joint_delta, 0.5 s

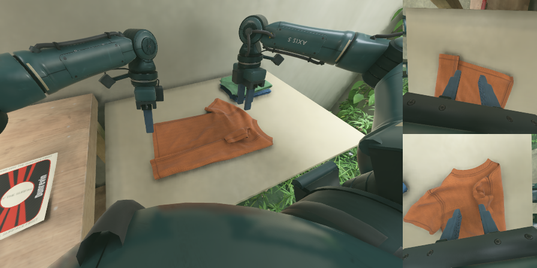R joints 99 64 -94 97 -79 100 131, 427 -345 112, -18 2 -98, -98 12 18, 36. L joints 97 -4 -97 60 107 -103 -35, 464 -31 106, -23 18 -96, 96 -12 -25, 36. Torso joints 325. Base. Head -25 48. Camera 101 -33 431, 61 -28 -74, -42 -91 0

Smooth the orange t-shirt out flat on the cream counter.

R494581508660468454574500 L484508512476486538470500 B500500500 E501500
